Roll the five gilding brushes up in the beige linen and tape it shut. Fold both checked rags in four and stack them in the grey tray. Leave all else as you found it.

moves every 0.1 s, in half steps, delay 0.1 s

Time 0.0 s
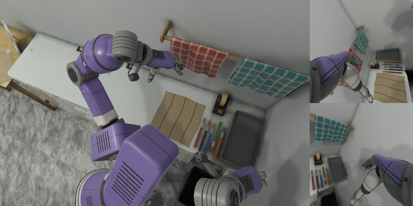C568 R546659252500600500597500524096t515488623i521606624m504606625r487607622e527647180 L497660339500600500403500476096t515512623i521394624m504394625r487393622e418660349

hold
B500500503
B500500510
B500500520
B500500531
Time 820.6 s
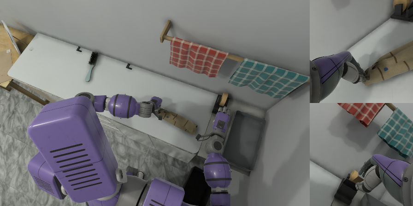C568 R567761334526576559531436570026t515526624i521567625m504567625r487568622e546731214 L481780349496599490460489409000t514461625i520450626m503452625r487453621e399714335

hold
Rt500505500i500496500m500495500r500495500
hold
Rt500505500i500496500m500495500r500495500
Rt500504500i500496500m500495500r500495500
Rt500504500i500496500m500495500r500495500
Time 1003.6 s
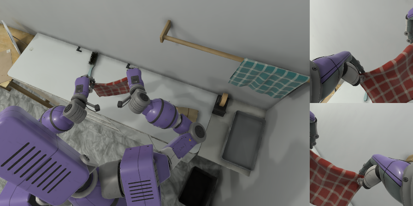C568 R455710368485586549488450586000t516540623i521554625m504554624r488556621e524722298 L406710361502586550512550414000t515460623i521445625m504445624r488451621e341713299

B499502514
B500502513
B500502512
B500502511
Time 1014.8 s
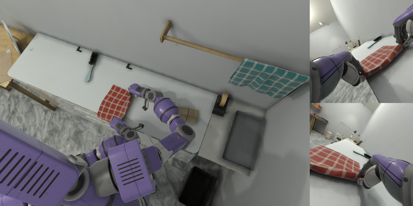C568 R441785378463591518427460555002t515539623i521555625m504557624r488560621e514731297 L421785333473591531573541445003t515461623i521444625m504442625r488445622e387745268

Rm500510501r500509500 L504500497t500514502i500488501r500488500
R504498499 Lr500494500
R504496499t500498500i500502500 L504496497i500498500
R506494497 L506492499m500499500
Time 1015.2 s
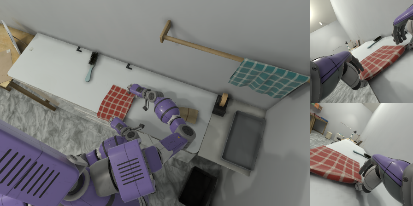C568 R442784378463591518427459555031t515524625i521569626m504570626r488570622e514730297 L422785332473591531573541445031t515476625i521430626m504431625r488430622e387746268

R506492497 L508490499
R506492497 L506492497
L504494497
R502498500
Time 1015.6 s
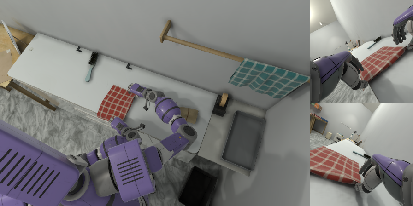C568 R443783377463591518427459555031t515524624i521570626m504570626r487571622e516729296 L423783332473591531573541445032t515477625i521430625m504430625r488430622e388745268

hold
R500500500
Rt500498500i500502500m500502500r500502500 Lt500502500i500498500m500498500r500498500
R500492498t500492500i500507500m500508500r500507500 L504492497500502500500t500507500i500493500m500492500r500492500
R502480498498502500500t500487500i500513500m500513500r500513500 L505480495500504498500t500513500i500487500m500487500r500488500
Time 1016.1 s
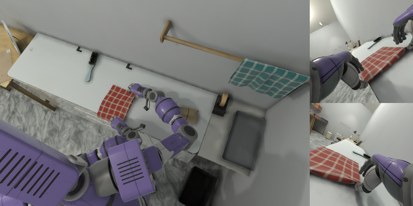C568 R443782377463591518427459555033t515523624i521571626m504571626r487572622e516729296 L423782332473591531573541445034t515478625i521429625m504429625r488428622e388745268

R507470495498506500500 L505468493497506496500r500489499
R513462492500508502500 L503462493495508497500i500494500e487504494
R514468487500512502500 L497466494500516498500e476508492
R512476486501518504500 L491476493502522498500r500499500
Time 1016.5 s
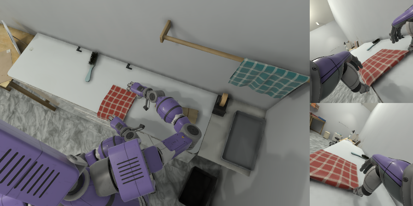C568 R445777376463591519430459558056t515511624i521583626m504583626r487584622e521725296 L424776330476592531571538441057t515489625i521417625m504417625r487417621e386746268

R508480478501520504500 L483482495504524499500
R506482475501520506500 L475484496504524499500e443506486
R507482470501520506500 L469484497504526499500e439510476
R510482464503522506500 L463484496504526499500e429504478
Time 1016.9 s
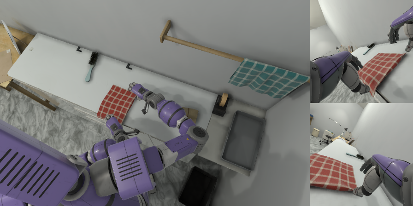C568 R447772372463590525440457567057t515511624i521583626m504583626r487584622e527721290 L421771330483591537560539430059t515490625i521417626m504417625r487416621e375747266

R514484461503522504500 L459484497506526501500
R516484461501522504500 L457482497506526501500
R513488467501518504500 L463488498504522499500
R508492478502512502500 L473492499502514500500
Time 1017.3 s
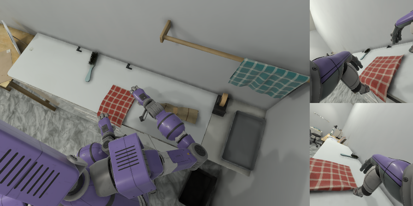C568 R450768364464588532453454576057t515511624i521583626m504583626r487584622e524731272 L413768329491590543545542421059t515490625i521417626m504417625r487416621e358747261

R504496489500506500500 L486496500
R502500498500502500500 L496498501500502500500
hold
hold
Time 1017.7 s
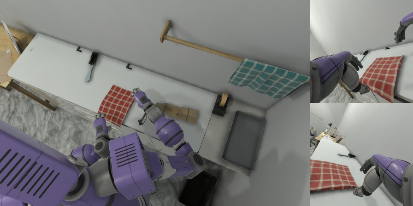C568 R451766361465587534458453578057t515511624i521583626m504583626r487584622e522734266 L409766329494590544539542419059t515490625i521417626m504417625r487416621e352745260

hold
Re521480515
Re535462528
Re536458530
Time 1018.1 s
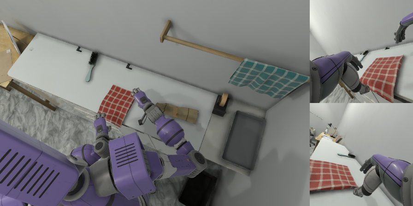C568 R451766361465587535458453578057t515511624i521583626m504583626r487584622e526730269 L409766329494590544539542419059t515490625i521417626m504417625r487416621e352745260

Re530458531
Re526462530
Re524462530
Re519464529
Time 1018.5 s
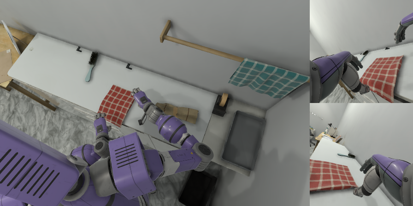C568 R451766361465587535458453578057t515511624i521583626m504583626r487584622e531722275 L409767329494590544539542418059t515490625i521417626m504417625r487416621e352745260

Re517464529
Re515466528
Re513466528
Re511466529
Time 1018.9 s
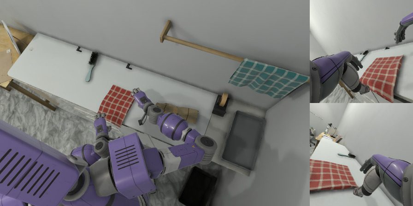C568 R451766361465587535458453577057t515511624i521583626m504583626r487584622e535714281 L409766329494590544539543419059t515490625i521417626m504417625r487416621e352745260

Re509464531
Re507464531
Re505466530
R499500496e502470526 L498502500
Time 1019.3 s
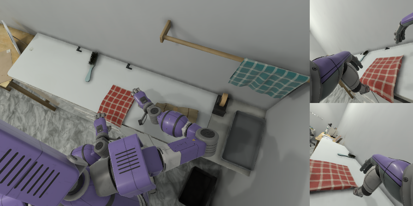C568 R451766361465587534458453578057t515511624i521583626m504583626r487584622e536707288 L409766329494590544539542419059t515490625i521417626m504417625r487416621e352745260

R496500489500504502500e502488510 L492502499502504500500
R490502475502508502500e499508494 L482504499504508501500
R483504460506512501500 L472508501509514503500
R478502453509516503500 L466510502513518502500
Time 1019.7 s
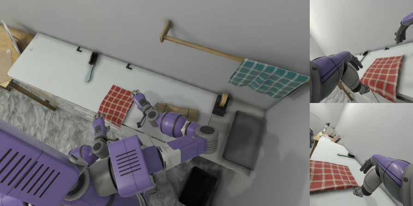C568 R449767356467586539463450579057t515511624i521583626m504583626r487584622e536708287 L406767329496588547534546418059t515490625i521417626m504417625r487416621e346744258

R477504451509518503500 L464512502513520502500
R477504449509518503500 L464514504511520502500
R477506449509518505500 L466516504513522502500e442466482
R477508449509520505500 L466516504513522502500
